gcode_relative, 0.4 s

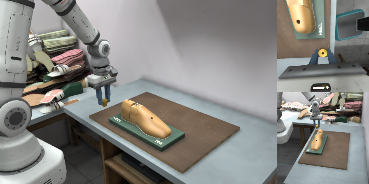R 455 -8 98, 0 0 -100, -99 14 0, 29. Camera -254 -734 568, 73 56 -40, 60 -80 -4

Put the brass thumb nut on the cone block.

G91 G1 X12.0 Y-64.7 Z40.7 A0.3 B-0.1 C26.4 S0.0
